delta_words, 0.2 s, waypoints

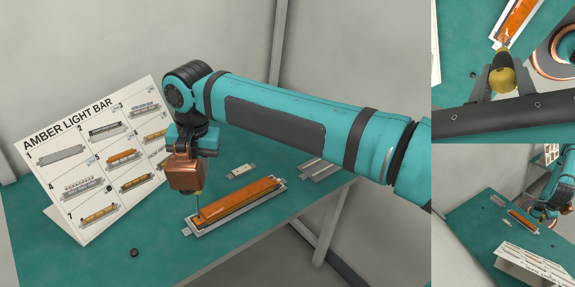R -50 533 556, 0 100 0, 99 0 -17, 31. Camera 732, 0 63 78, 100 1 0

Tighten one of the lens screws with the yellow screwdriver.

R down 3 near 1 tipaway 0 close 10
